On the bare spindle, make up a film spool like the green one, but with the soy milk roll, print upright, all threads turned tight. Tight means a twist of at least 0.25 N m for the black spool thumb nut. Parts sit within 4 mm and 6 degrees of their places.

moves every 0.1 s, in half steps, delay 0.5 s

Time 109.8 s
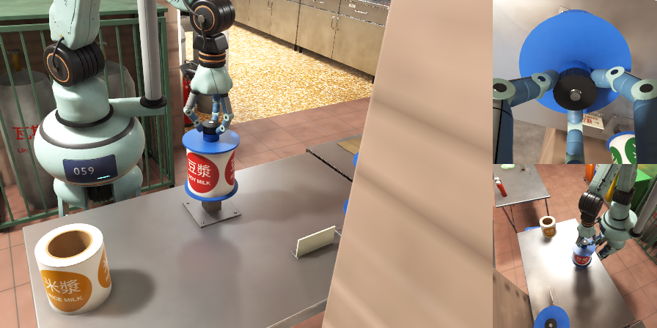C531 R486604469500600500594500534036t500474646i523513646m478513646e417501503

R501500499499610501500
R500500500499604501500
R500500500499590501500
R500500500499578501500t500521491i473485485m525485486
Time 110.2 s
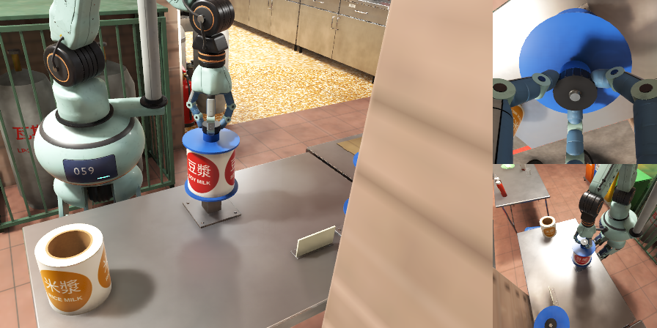C531 R486604469500600500584500446036t500474646i523513646m478513646e416501503

R500498500499570501500t500516493i478488489m520487489
R500498500497570500500t500518493i476487488m521486489
R500500500497570500500t500520491i472486485m523484486
R501500499500570500500t500523489i468486482m525481483
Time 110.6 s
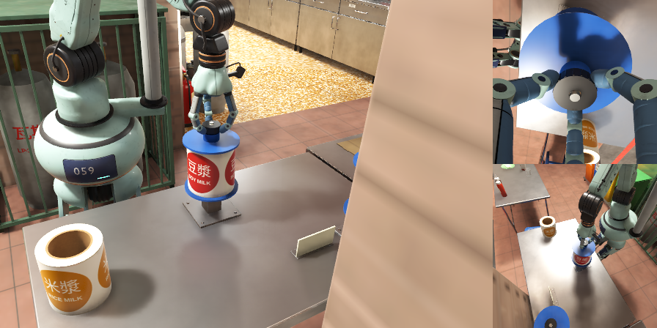C531 R486604469500600500519501402036t500474646i523513646m478513646e417501503

R501500499500570500500t500524488i465488480m524479483
R501500499500500500500i463490480m522476483
R501500499i462493481m519474484
hold
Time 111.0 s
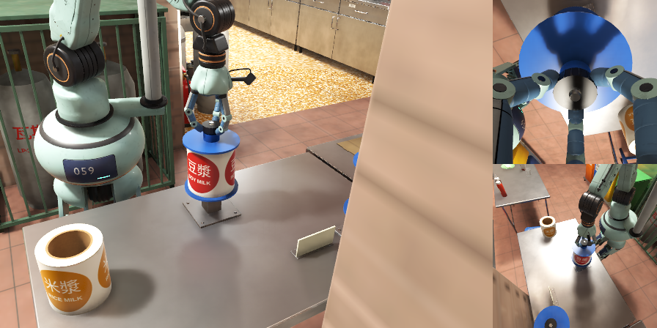C531 R486604469500600500470500404036t500474646i524512646m478514646e416501503

Rm523476482
hold
Rt501523489i467488481m525478482
Rt500511496i484494494m512489494
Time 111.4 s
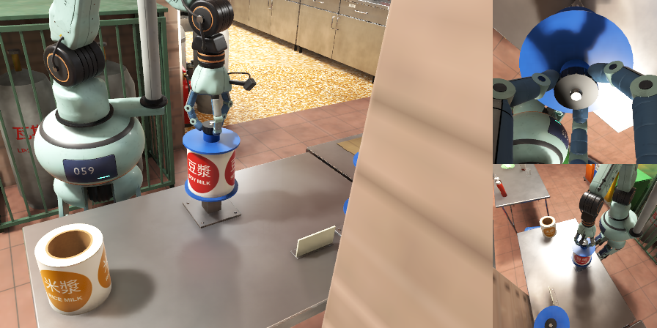C531 R486605469501600500438501422036t500474646i526509646m482516645e416501503

Rt500499500i500500501m501500500
Rt500498500i502501500m498501500
Rt500496500i503502500m497502500
Rm497501500
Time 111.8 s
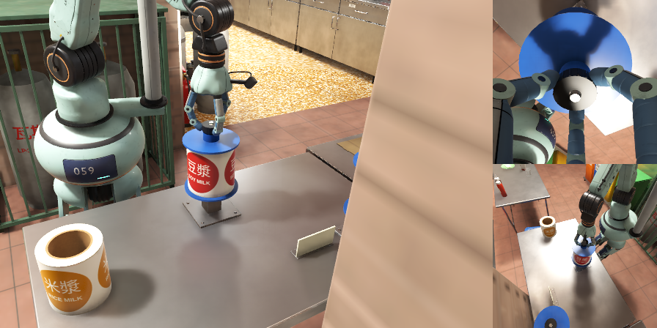C531 R486604469500600500442500418036t500474646i524511646m479515646e416501503

Ri502502500
Ri502502500m497500500
Rt500499500i501502500
R500498500t500487500i510508500m487506500
R500492500t500475500i520514500m478511500
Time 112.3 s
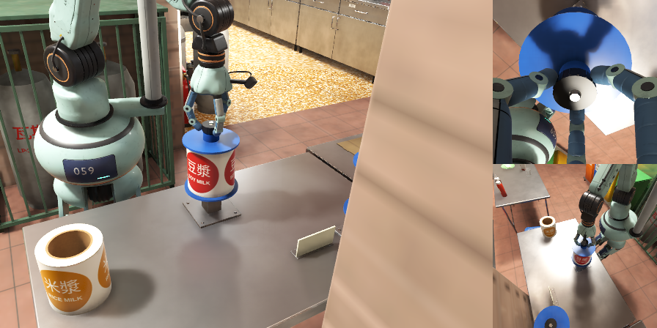C531 R486604469500600500442500419042t500471646i526512646m477517646e416501503

R500480500t500466500i529518500m470516500
R499464501t500472500i525515500m474514500
R486454508497500494500t500483500
R469452520492502486500
R452458528486502480500
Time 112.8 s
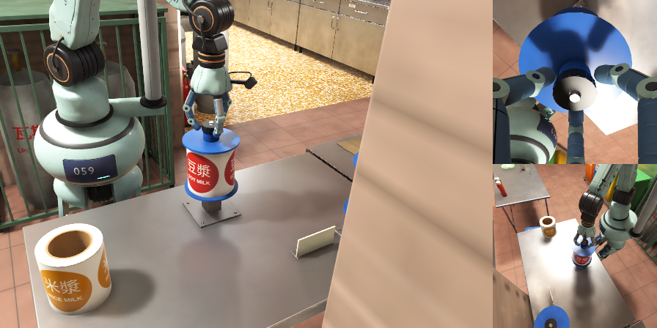C531 R486604469500600500441500419052t500466646i530516647m471518646e416501503

R442470535485502476500
R442482538485502473500
R440484536483502474500
R442484535485502476500
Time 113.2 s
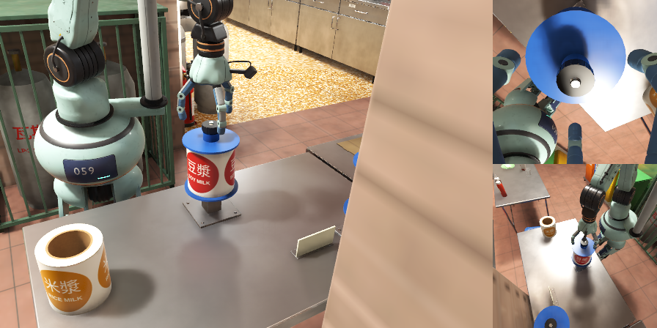C531 R485597470502600499441501419121t500431647i559534647m441534647e412499506

R446486534486502477500
R456490527487500482500
R469492520492500486500
R482496513496502493500
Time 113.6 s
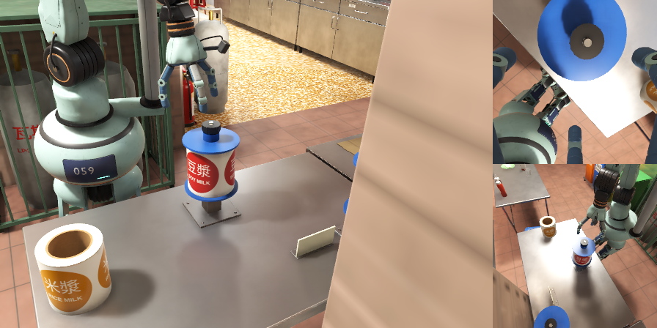C531 R474590476520597488440503420126t500429647i561535647m439536647e389493517

hold
R500500500500500500500
hold
hold
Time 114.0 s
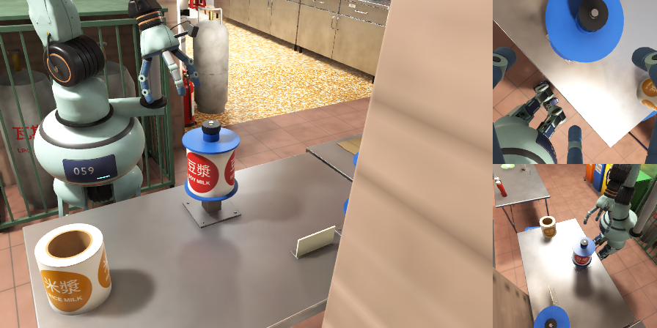C531 R463586483537590477440504420126t500429647i561535647m439536647e366494528

hold
hold
R499500499
hold
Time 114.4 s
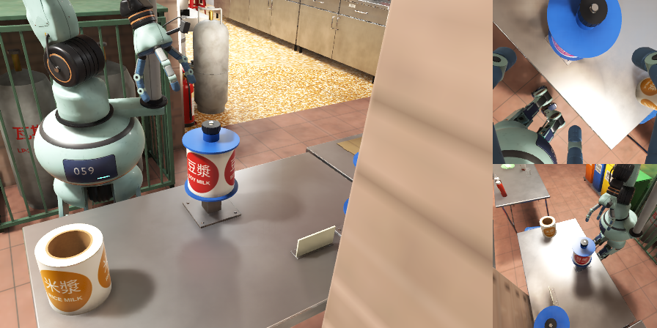C531 R460586485540588475440504420126t500429647i561535647m439536647e361495530

hold
hold
hold
hold
hold
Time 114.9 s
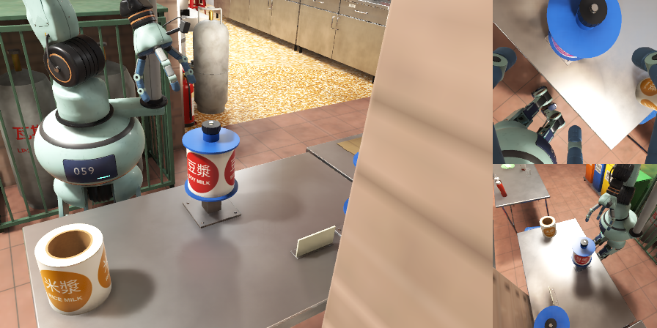C531 R460586485540588475440505420126t500429647i561535647m439536647e361495530

hold
hold
hold
hold
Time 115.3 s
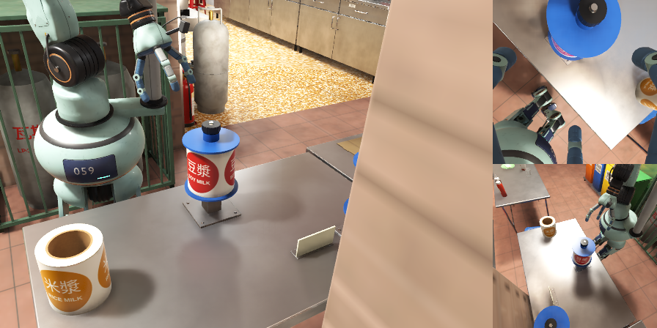C531 R460586485540588475440505420126t500429647i561535647m439536647e361495530

hold
hold
hold
hold
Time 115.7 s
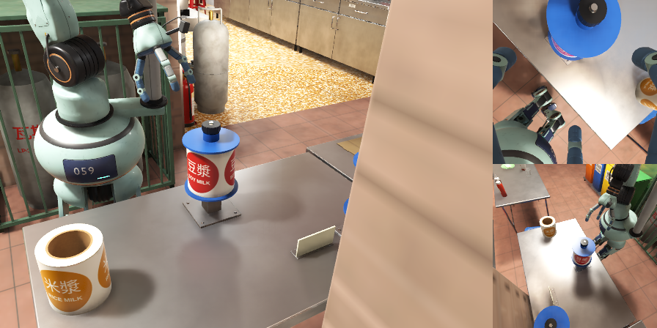C531 R460586485540588475440505420126t500429647i561535647m439536647e361495530

done
